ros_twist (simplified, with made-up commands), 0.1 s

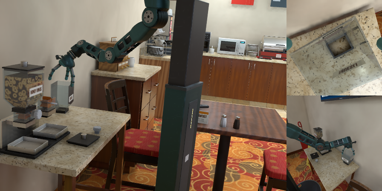R 679 4 201, 18 10 -98, -53 -83 -18, 141, tips 0 -78 153, 68 39 153, -68 39 153. Base. Camera -677 1449 585, 46 -86 -22, -87 -49 8

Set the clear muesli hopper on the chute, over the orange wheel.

twist: {linear: {x: -0.003, y: -0.002, z: -0.105}, angular: {x: 0.00, y: 0.00, z: 0.00}}
gripper: {position: 0.134}
thumb: {thumb_x: 0.000, thumb_y: 0.000, thumb_z: 0.000}
index: {index_x: 0.000, index_y: 0.000, index_z: 0.000}
middle: {middle_x: 0.015, middle_y: -0.008, middle_z: 0.000}
cmd_vel: {linear: {x: 0.000, y: 0.000}, angular: {z: 0.00}}
